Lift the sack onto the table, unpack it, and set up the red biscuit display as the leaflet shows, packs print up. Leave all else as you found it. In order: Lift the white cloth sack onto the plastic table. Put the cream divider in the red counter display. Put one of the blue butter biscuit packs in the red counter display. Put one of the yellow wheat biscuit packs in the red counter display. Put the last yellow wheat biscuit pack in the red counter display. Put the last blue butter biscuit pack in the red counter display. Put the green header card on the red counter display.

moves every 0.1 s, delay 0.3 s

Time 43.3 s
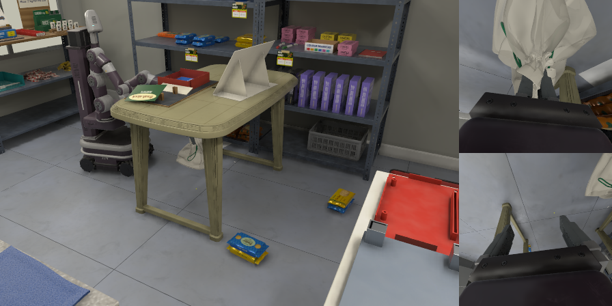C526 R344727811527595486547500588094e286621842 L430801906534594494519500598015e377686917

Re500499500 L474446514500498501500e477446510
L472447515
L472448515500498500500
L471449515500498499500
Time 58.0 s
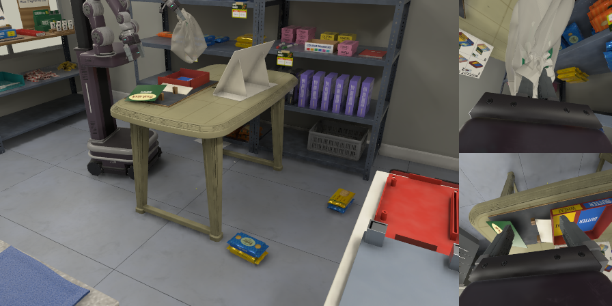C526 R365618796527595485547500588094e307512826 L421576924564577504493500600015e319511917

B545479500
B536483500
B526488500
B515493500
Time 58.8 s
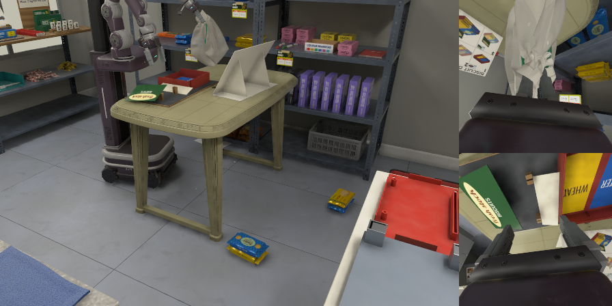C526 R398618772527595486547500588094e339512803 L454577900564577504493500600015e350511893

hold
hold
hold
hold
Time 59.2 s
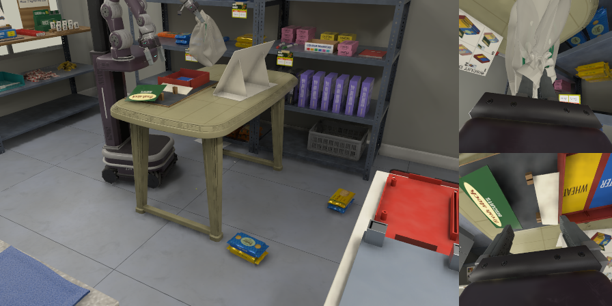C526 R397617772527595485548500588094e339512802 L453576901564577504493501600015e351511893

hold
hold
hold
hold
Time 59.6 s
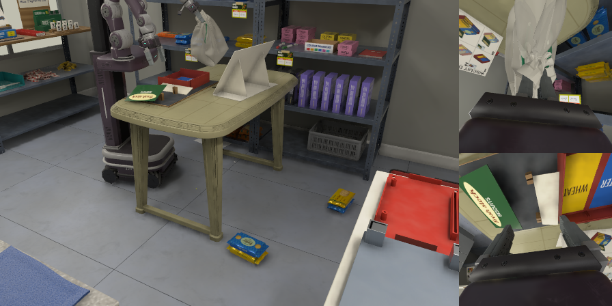C526 R397618772527595485547500588094e339512802 L453576901564577504493500600015e351511893

hold
hold
hold
hold
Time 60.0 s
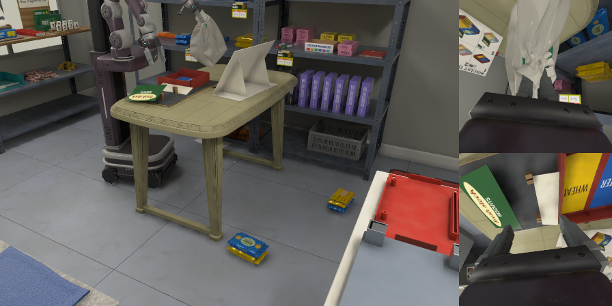C526 R397618772527595485547500588094e339512802 L453576901564577504493500600015e351511893

hold
hold
hold
hold
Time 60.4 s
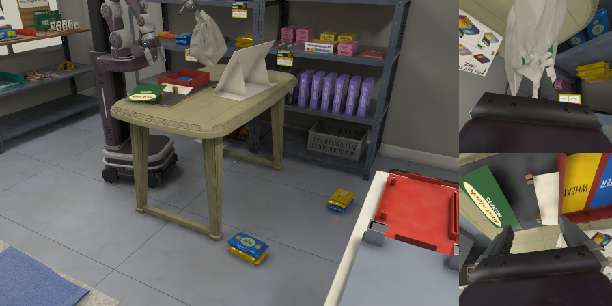C526 R397618772527595485547500588094e339512802 L453576901564577504493500600015e351511893

hold
hold
hold
hold
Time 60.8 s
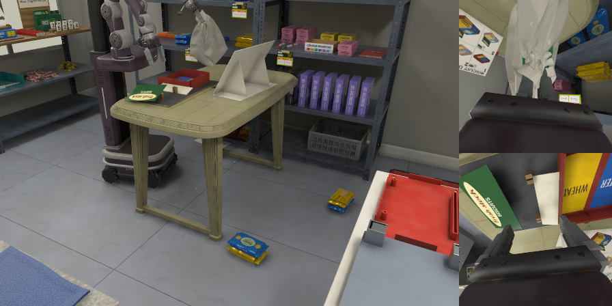C526 R397618772527595485547500588094e339512802 L453576901564577504493500600015e351511893

L504506502500499501500
L509514505500499503500
L516525508500498506500
L521533511500497508500
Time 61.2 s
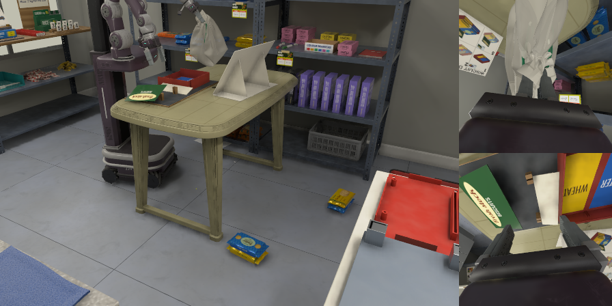C526 R397618772527595485547500588094e339512802 L453576901564577504493500600015e351511893

L523536510500497507500
L522535509500498505500
L523536508500499503500
L525538507500499501500
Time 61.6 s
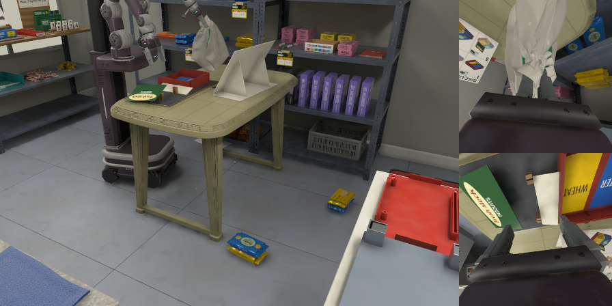C526 R397618772527595485547500588094e339512802 L460587904557582505491500600015e364511894

L528541505
L529542504e547517505
Re500500500 L527539503500499497500
Re498503501 L525536503e538521504
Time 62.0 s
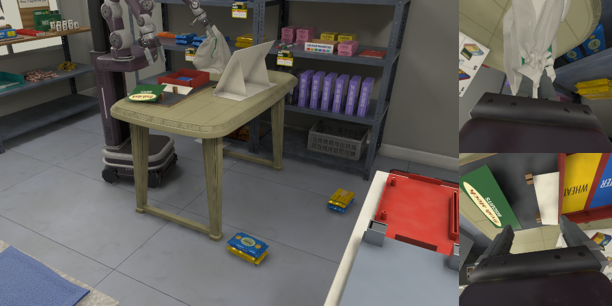C526 R397618772527595485547500588094e339512803 L470603907551586505489500599015e384515897

L524535502501500497500
L524534502501500497500
L524535502
Re500499500 L524534503500500497500e523536503
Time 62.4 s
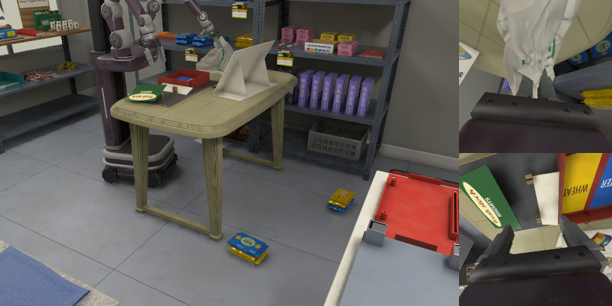C526 R398618772527595486547500588094e339512803 L483621909552585506488501599015e402524899

L523533503500500497500
L520530503500500497500
L515522502
L509514502500500498540
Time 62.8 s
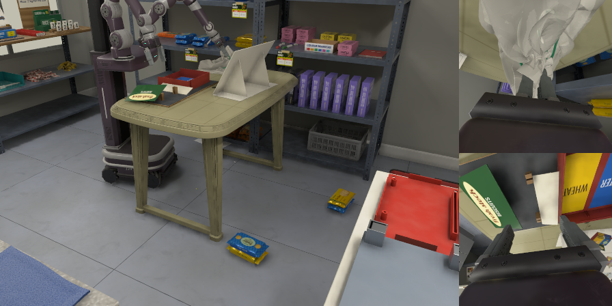C526 R398618772527595485547500588094e339512803 L494637910555584506489500599015e416536900

L504506501500500499540
L501501501500500499540
L499499501500500499511
L499498500
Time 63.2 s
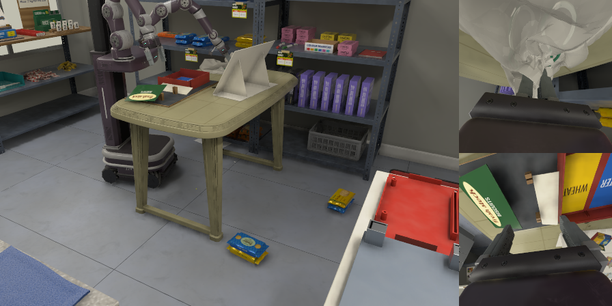C526 R398618772527595485547500588094e339512803 L501647911556582507489500599018e423547901

L498493500
L496486500
L493475500
R500500500e500499500 L491466499e487473499
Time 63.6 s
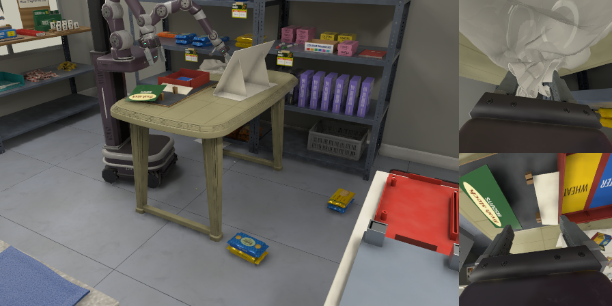C526 R398618772527595485548500588094e339512803 L501648911557582507488500599060e423548901

R505503498501500501500e510500494 L489459498e484467499
R512506496502500502500e521501488 L485458497500501501500e479467498
R524513493504499504500e537503481 L479466492499502502500e476471496
R534518491506498505500e526504487 L471478488499502503500e476476495
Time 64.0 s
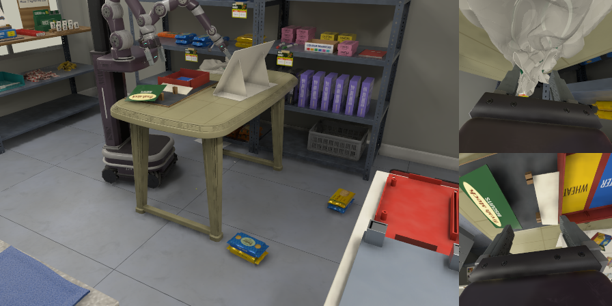C526 R398618772527595485548500588094e339512802 L499638911557582507488500599060e418540901

R539521490507499505500 L461486483500503504500
R541522490508499506500 L452489479500504505470
R542522489508498506500 L448490477500505505500
R542522489507498505500 L446492477500505505500
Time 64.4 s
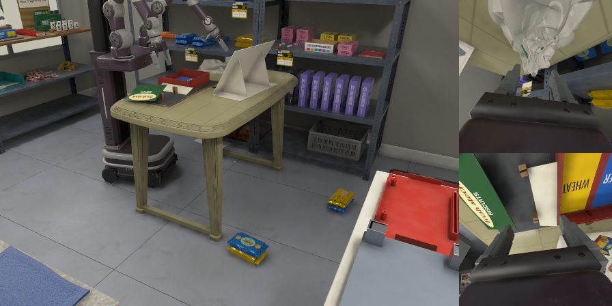C526 R408623770522597491546498589094e353516796 L490624908556583505490500600060e408527899

R540521490507499505500 L445493477499506505500
R537518491506499504500 L446493479499506504500
R528514493504499503500 L447494480500507503500
R518509496503499502500e524508488 L450495481500507503500e457494498
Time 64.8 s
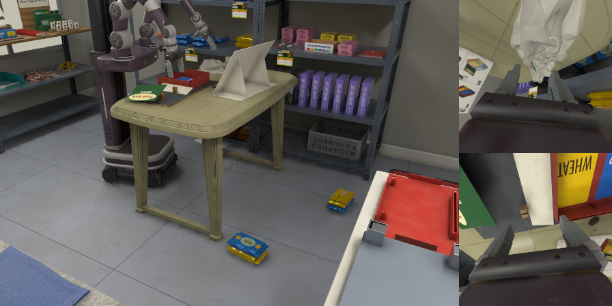C526 R426634765511599503545492589094e376526785 L468619898551586502497499600060e393518895

R509503498 L462496486500505503500
L476498491500504502500
L488499495
L495500498
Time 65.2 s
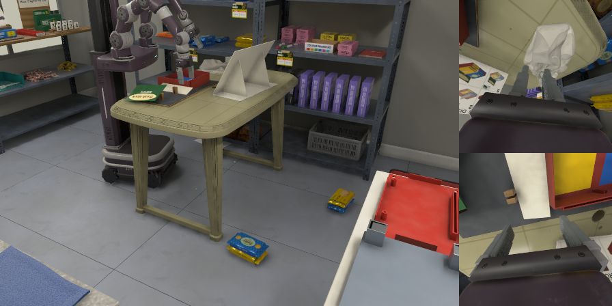C526 R439640762504599510544489589094e390534778 L446617890548588497506500600030e374513893

hold
hold
hold
hold
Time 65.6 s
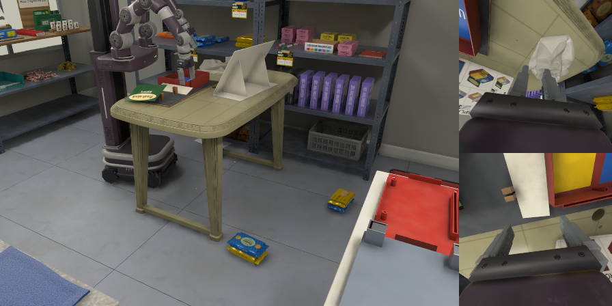C526 R439641762505599510544489589094e391534777 L440617887547588496510500600030e369512893

L499498500
R499498501 L498498500
hold
hold
R499499500
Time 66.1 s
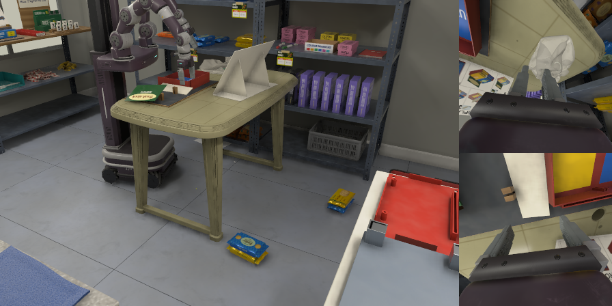C526 R439641762505599510544489589094e391534777 L440616887547588496510500600030e369512893

hold
R499501501
R500506502499500500500
R501513503498501501496
R502520504497501501500
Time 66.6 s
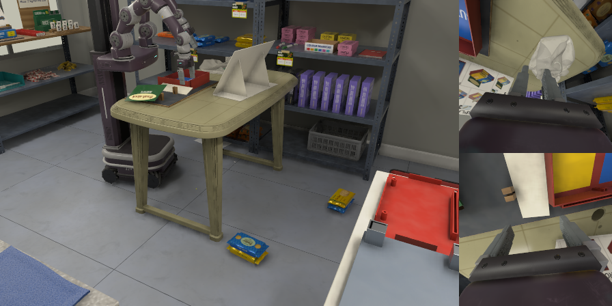C526 R439640762505599510544489589094e391534778 L440616887547588496510500600030e368512893

R501524504497500501497
R500526502
R500523500
R499518500
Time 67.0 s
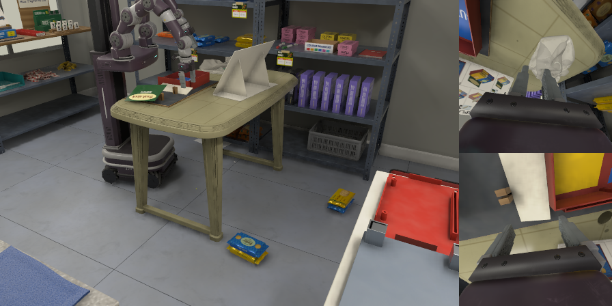C526 R440648763504600507545492589089e394537778 L440616887547588496510500600030e368512893

R499512501
hold
hold
hold
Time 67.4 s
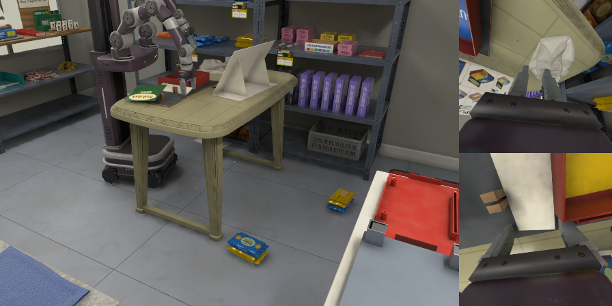C526 R440657764503600507545493589089e399543777 L440616887547588496510500600030e368512893

R499501500501500499496
hold
R500501501501500500496
hold
R500500501501500499496
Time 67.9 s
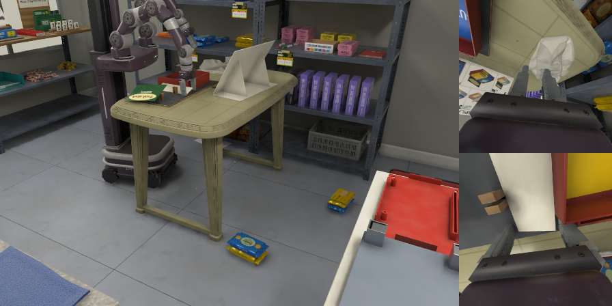C526 R440657764503600506545493589085e399544777 L440616887547588496510500600030e368512893

hold
R500500501500500499496
hold
R499500501501500500496
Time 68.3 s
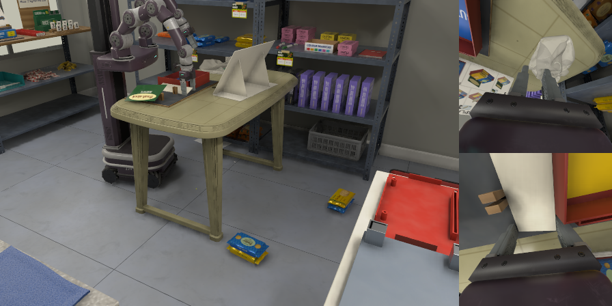C526 R440657764503600506545493589077e399544777 L440616887547588496510500600030e368512893

R499500501501500500500
hold
hold
R499500500501500500496
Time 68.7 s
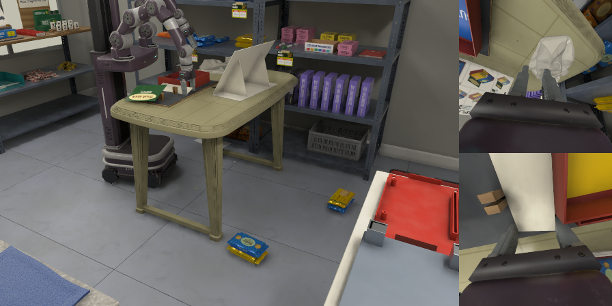C526 R440657764503600506545493589073e399544777 L440616887547588496510500600030e368512893

hold
hold
hold
R499492501506500497500
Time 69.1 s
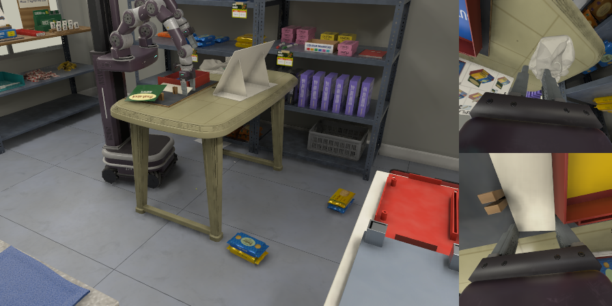C526 R440657764503600506545493589072e399544777 L440616887547588496510500600030e368512893

R499482502511500494500 L499499499
R499472501510500494500 L497498493499502501500
R499466501506500496500 L495497484498505502500
R500461503504500496500 L492496469497509505500
R502457506504500494500 L489494456495513507500
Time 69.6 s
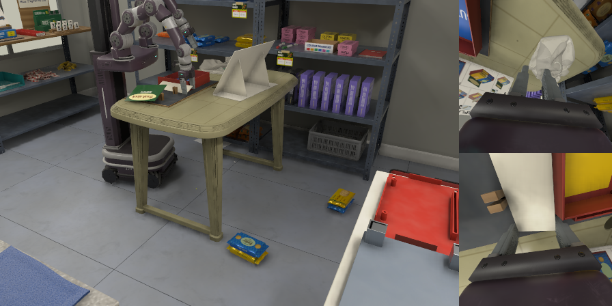C526 R440655764506599512545487588072e397542774 L440616887546588496510500600030e368512893

R505454510504500490500 L487492447493515508500
R508451514503500486500 L485491443491516509500
R510446518503500482500 L484490442488516509500
R510442521504500479500 L484489443486516509500
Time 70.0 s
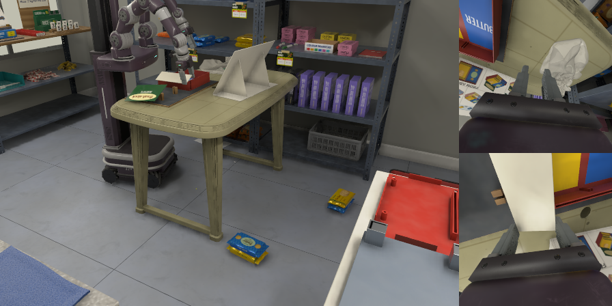C526 R440638765515597522543474586072e388533776 L437615875539591487521505598030e368512892

R510442521504500479500 L483487443485516509500
R509446519504500480500 L483486443484516508500e514502490
R507459514503500485500 L484485444483516507500e515503488
R504473509502500490500 L484484444482515507500e517504487
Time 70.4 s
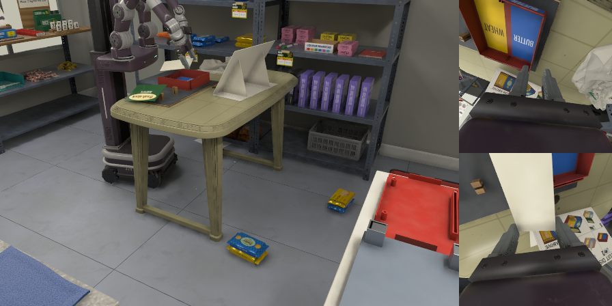C526 R445616772539588525535460585072e374521784 L432611850523591466541522588030e370513889

R502486505 L484482446480514506500
L484482450481513505500
L488486463485510503500
L492490477489507502500
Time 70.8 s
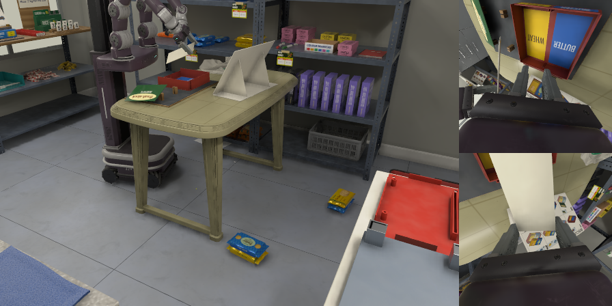C526 R448598778558577528526450583072e363516789 L425606826503582443555546570030e377514884

L496494489
hold
hold
L499499501
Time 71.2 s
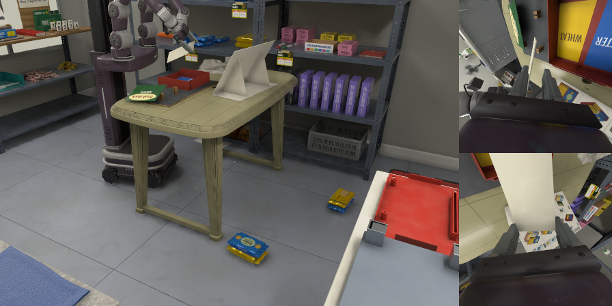C526 R448597778558576529525449582072e362516790 L421600809490569428562561549030e381517880

hold
hold
L498502497499500500497
L496505493
L496508489500500500500
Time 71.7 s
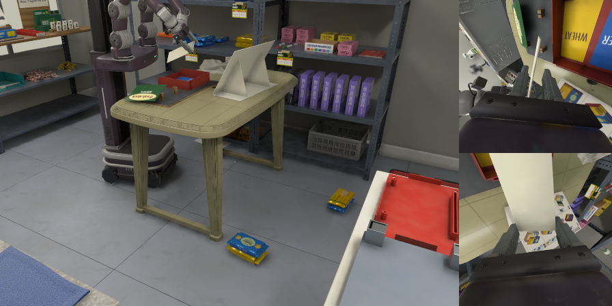C526 R448597778558576529525449582072e362516790 L420599808489567427562562548030e382517880

L496511485
L496513485
L496513486
L497509490
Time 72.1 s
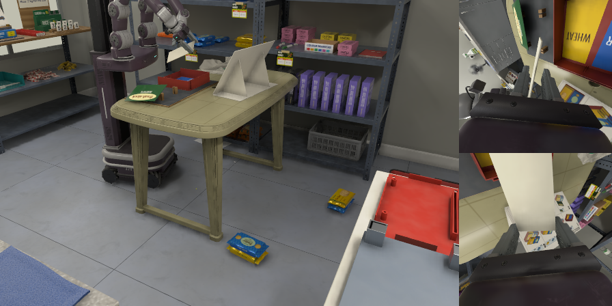C526 R448597778558576529525449582072e362516790 L419602805489567426562563547027e383518877

L497506493500500500473
hold
L499500500
hold
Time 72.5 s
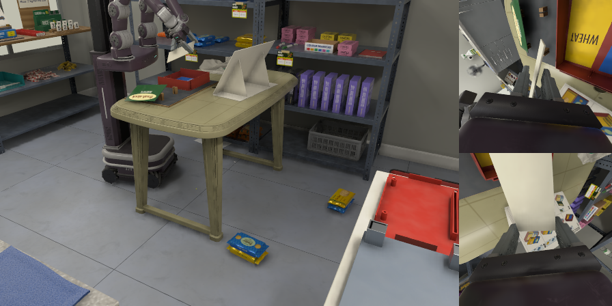C526 R448597778558576529525449582072e362516790 L418607798489567427562563548027e386521873

hold
hold
R499499501500500500518
hold
hold
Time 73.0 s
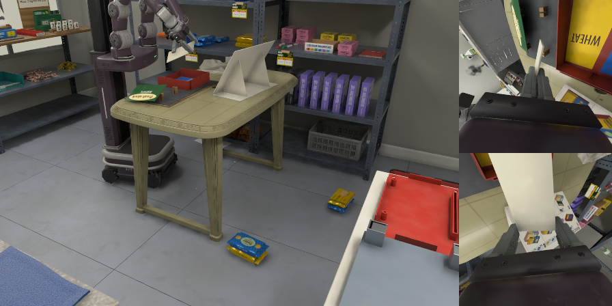C526 R448597778559576529525449582072e362516790 L418608798489567427561563548006e386521872

hold
R499498500
R495493498
R489486496
R479476492
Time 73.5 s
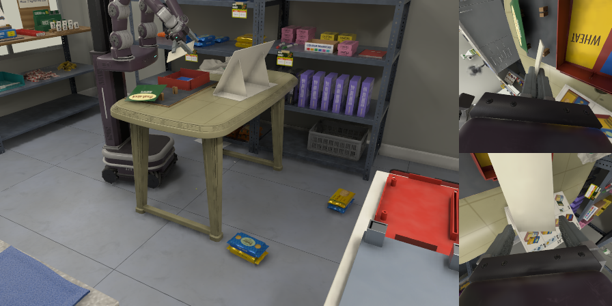C526 R448597778559576529525449582090e362516790 L418608797488567427562563548006e386521872

R470471487498501502500
R465489484493505507500 L497502503503500502500
R463515483487509512500 L495507507507500504500
R460531480482511514500 L493514513514500506500
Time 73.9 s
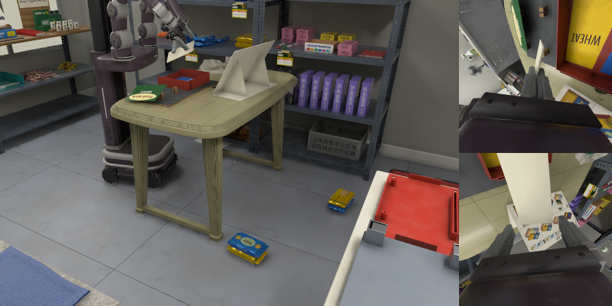C526 R442590775559576528525449582090e357514791 L418608797488567427562563548006e386521872

R457538479479512513500e486495511 L491518518520499508500e501500496
R457538479478510510500 L492520521524497506500
R460533482479508507500 L494521524527496503500
R469525487485505504500 L497521525528495499500
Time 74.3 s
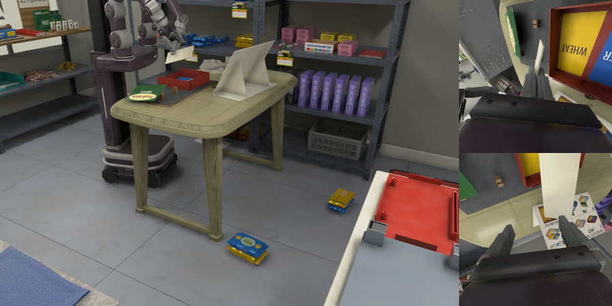C526 R425597766548588504543472586090e348512797 L416613801483576438557559557006e387521871

R480516493491503501500 L501520525527494495500
R489508496 L504517523525493491500
R496502499 L506514521523493489500
R499500500499500501500 L505509515517495490500
